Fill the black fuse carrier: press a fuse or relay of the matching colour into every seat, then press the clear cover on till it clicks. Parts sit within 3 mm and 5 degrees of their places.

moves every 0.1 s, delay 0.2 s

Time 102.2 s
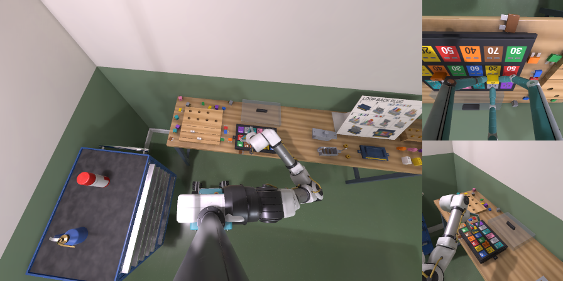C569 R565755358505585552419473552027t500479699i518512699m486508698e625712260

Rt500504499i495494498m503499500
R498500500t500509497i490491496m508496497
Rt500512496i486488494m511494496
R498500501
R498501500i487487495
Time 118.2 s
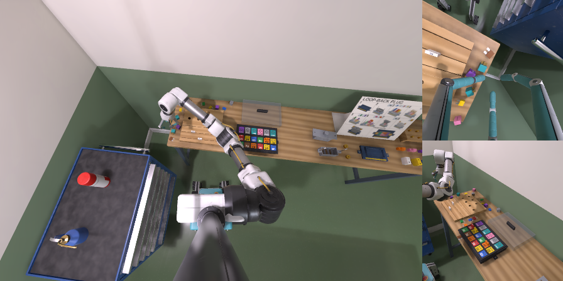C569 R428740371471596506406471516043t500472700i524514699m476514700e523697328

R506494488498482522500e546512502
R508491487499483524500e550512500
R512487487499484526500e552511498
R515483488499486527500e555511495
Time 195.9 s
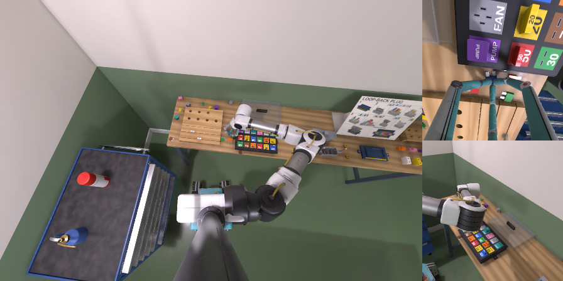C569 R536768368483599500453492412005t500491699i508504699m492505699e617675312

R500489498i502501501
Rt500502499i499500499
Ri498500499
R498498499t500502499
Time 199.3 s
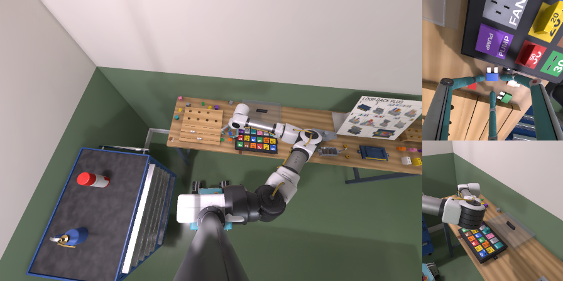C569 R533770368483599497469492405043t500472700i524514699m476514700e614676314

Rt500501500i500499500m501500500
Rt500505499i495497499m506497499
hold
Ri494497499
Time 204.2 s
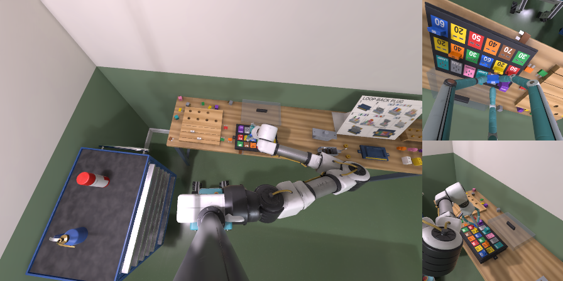C569 R569743356498592539404487525027t500479699i519512700m487508698e641665272

R502498499502505501500e502495494
R502498499502505501500
R502498499501505501500
R501498500501504501500
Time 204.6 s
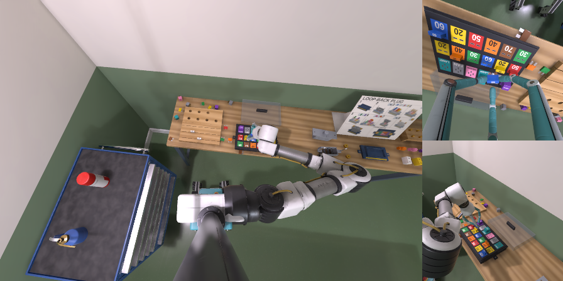C569 R570743356499591541406486530027t500479699i519512700m487508698e641665271

R500499500501504501500e501488499
R500498500502504501500e501481501
R502498500502504501500e501474502
R504498500502505501500e501475500
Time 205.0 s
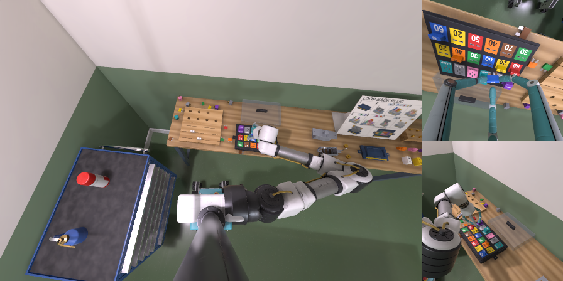C569 R571743356500591542408484535027t500479699i519512700m487508698e641662271

R504499499501505501500e501477500
R503499499501505501500e500479502
R502499499501504501500e500480502
R504499500502505501500e500481500
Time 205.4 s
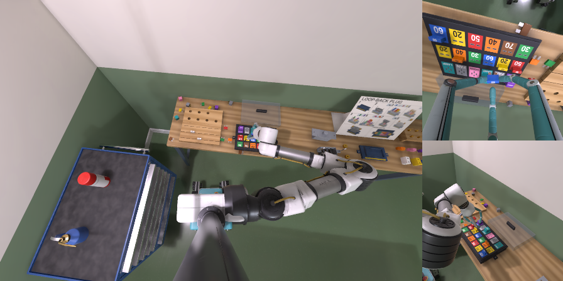C569 R572745357502590544410482539027t500479699i519512700m487508698e642657273

R508504498504510502500e502493494
R512511496506515504500e503507488
R510518496505514504500e503516489
R506519498e502517493
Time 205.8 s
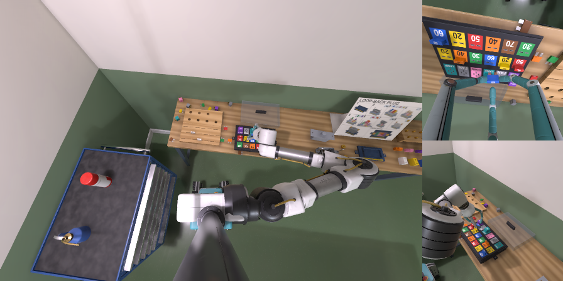C569 R574749358504589546414480546027t500479699i519512700m487508698e642656274

R501515499
hold
hold
hold
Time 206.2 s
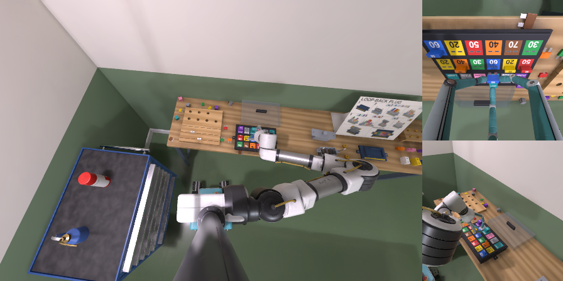C569 R577751357506587549419475554027t500479699i519512700m487508698e642656272

hold
hold
R499503499497499501500
R499507498495498503500
R499509499
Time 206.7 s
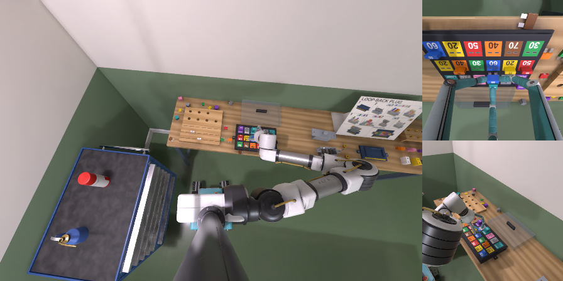C569 R577751357506587549419475554027t500479699i519512700m487508698e642656273

R499508500e501506494
R499506500499499501500
R499504500
R500502501
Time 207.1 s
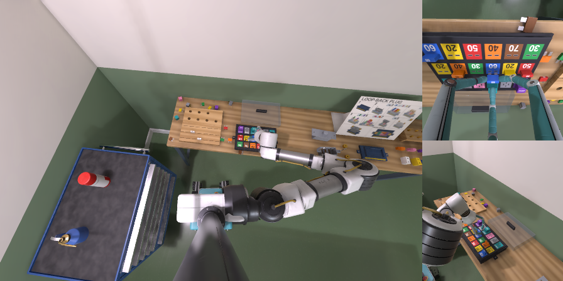C569 R576754357503589545419475553027t500479699i519512700m487508698e642656273

R499502501
Re501505495
R498502500
R499502499
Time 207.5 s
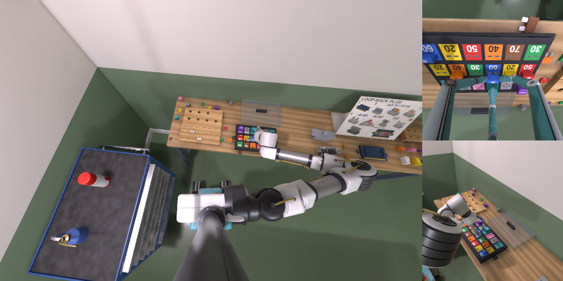C569 R577756357502589545419475553027t500479699i519512700m487508698e642657273

R499503498
hold
hold
hold
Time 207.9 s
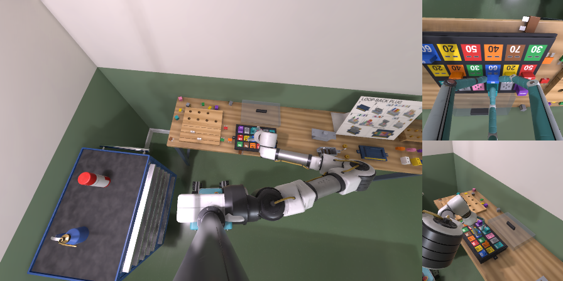C569 R577757357502589545419475553026t500479699i519512699m487508698e642659273

Rt500505499i494492497m502499499
Rt500509498i490490496m506496498e502504493
Rt500511497i488488495m508495497
R499501498t500512497i487487495m508495498
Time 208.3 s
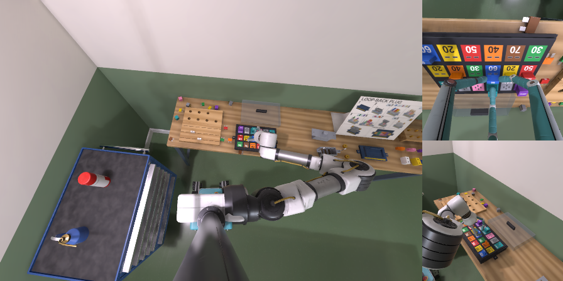C569 R577757357502589545419475553026t500479699i518512699m487508698e642659273

R498501499t500512497i486485494m506497498e501507494
R498503499
R498505499i487485494m502499499
R499505499
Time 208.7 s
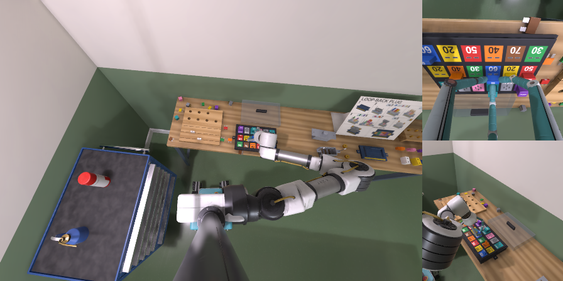C569 R577757357502589545419475553018t500480699i517512699m495503695e642660272

R499505499
Ri488484494
hold
hold
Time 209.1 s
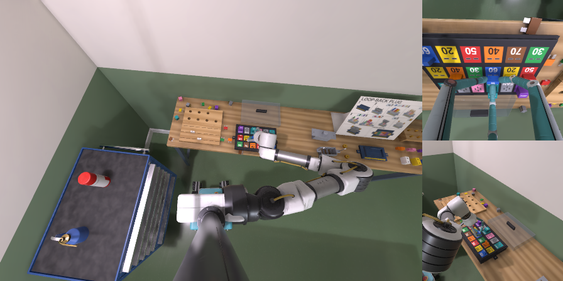C569 R577759357502589545419475553018t500480699i517512698m495503695e642661272

R499502500t500509497i491489496
R499501500t500503499i497496499m501500500
R498500500t500499500i501500500m499500500
R498499499t500499500i501500500m499501500
Rt500498500i502500500m498501500
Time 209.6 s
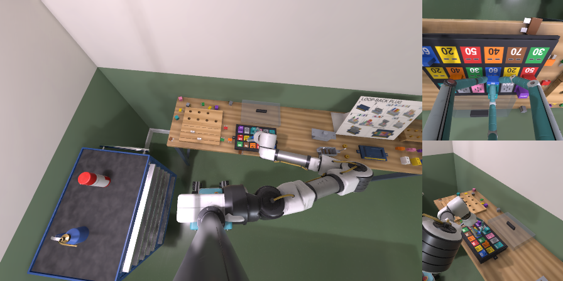C569 R577759357502589545419475553019t500480699i517513698m495503695e642661272

R499498499t500498500i502500500m498501500
Rm498501500
R499497499
R499495499i499499500m496503501
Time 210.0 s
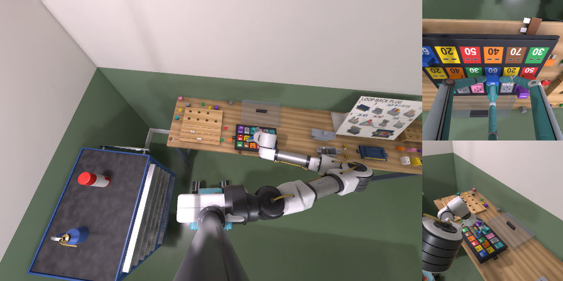C569 R576759357502590545419475553024t500477699i519513698m493504695e641661272

R499492500498500500500i500499501m491506503
R499489501494501500500m490506504
R499486502489501500500
R499487503484501500500i500499500
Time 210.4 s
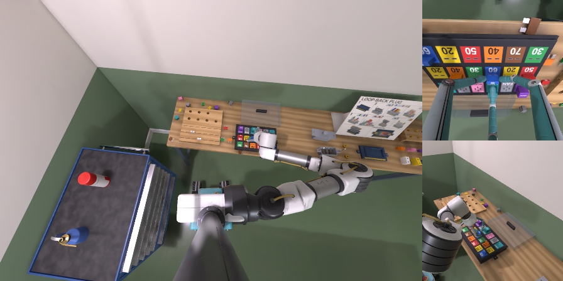C569 R576758357502590544419475553028t500476699i520513699m488507696e642661272

R499489503481501500500m498501500
R499492503480501500500t500500501
R497495502482501500500m498501500
R497497501487501500500e492490520
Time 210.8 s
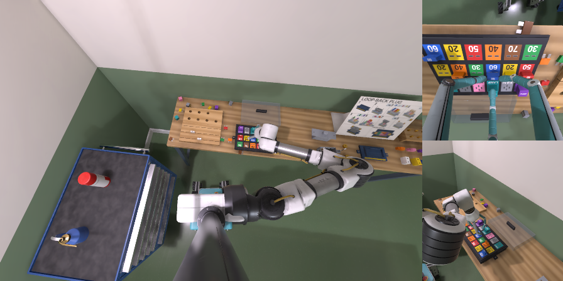C569 R577755357502595531420483557033t500476699i520512699m482511699e640658277

hold
R499499499497500500500
R499500498
hold
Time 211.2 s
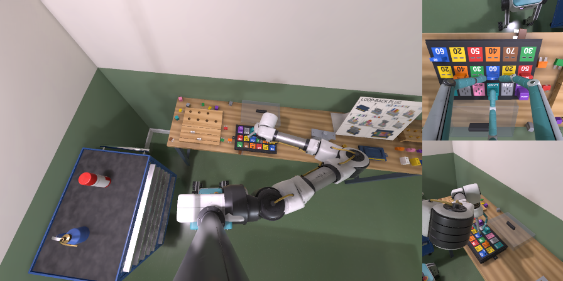C569 R576756357502599514420493560035t500476700i520512699m480512699e637657284

hold
R499499499t500506500i496497500m504498501
R499500499i491494500m509495500
R500501499t500506500i496497500m504497500
